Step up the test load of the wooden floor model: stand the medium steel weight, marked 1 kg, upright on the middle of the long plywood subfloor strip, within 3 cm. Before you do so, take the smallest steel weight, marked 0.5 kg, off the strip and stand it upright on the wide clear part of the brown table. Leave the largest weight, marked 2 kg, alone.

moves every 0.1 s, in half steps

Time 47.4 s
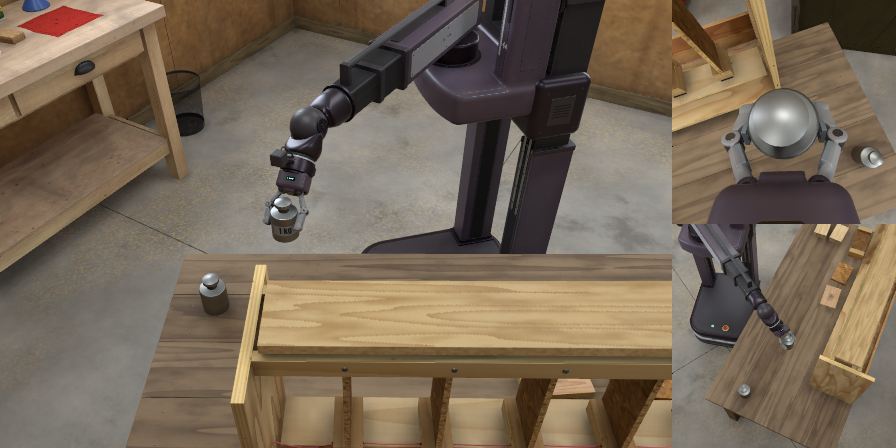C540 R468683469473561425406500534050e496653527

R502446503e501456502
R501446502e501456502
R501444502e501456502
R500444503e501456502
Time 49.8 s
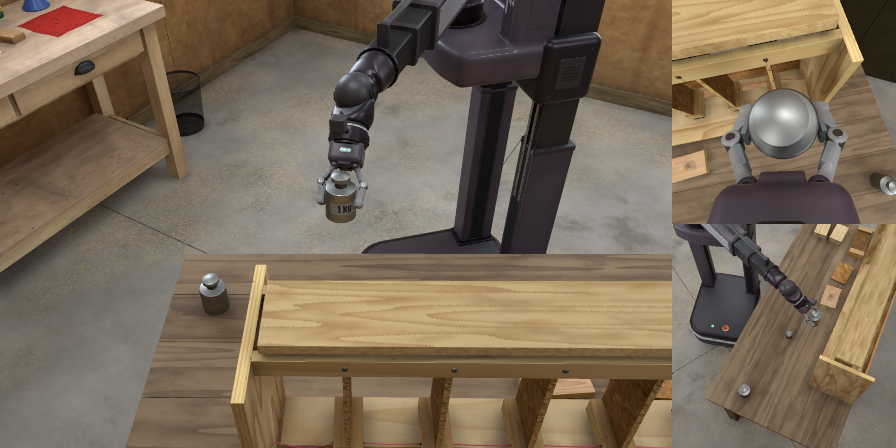C540 R498656448484556419402500519050e514628512

R590488439491486502500
R588490441493486501500
R588490441494486499500
R587492442494486499500
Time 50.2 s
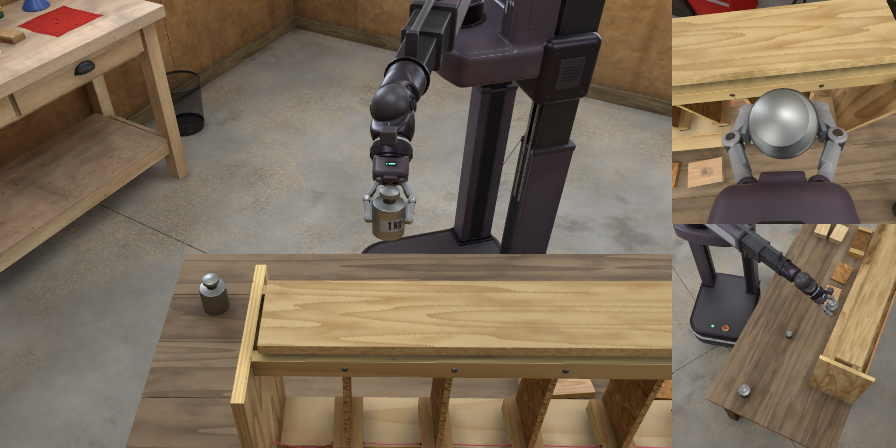C540 R517654434492552415400500509050e527628502

R588494441496486501500
R588496441497486500500
R588498441499486498500
R587500442500486500500
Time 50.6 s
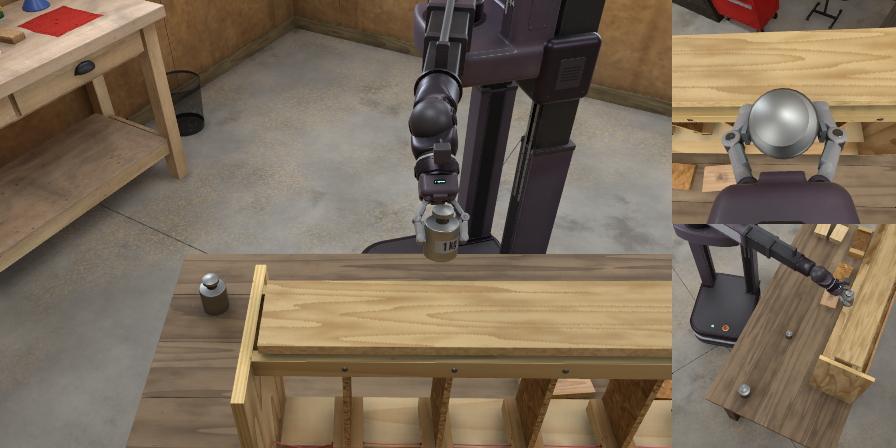C540 R536654421501551414400500499050e539628490

R588498441500486500500
R587498439500486500500
R585498440500486500500
R585498443500486500500
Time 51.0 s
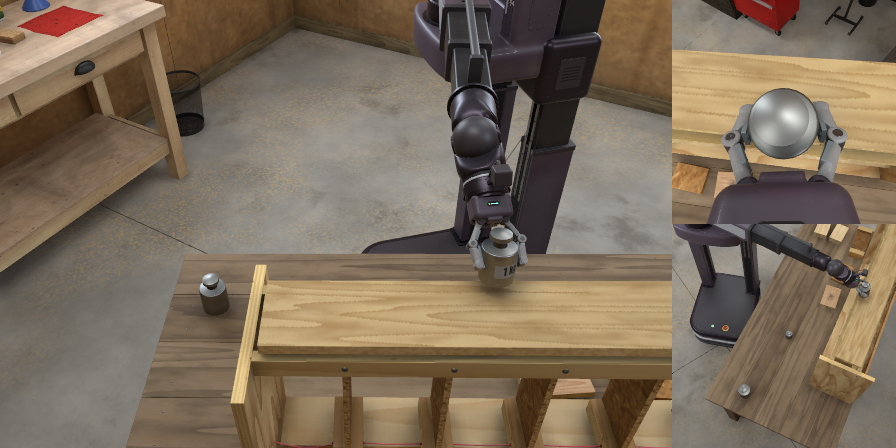C540 R555654407510551415401500488050e552628476

R585498443500486500500
R580500447500488500500
R570504453503490500500
R548514470510492500500
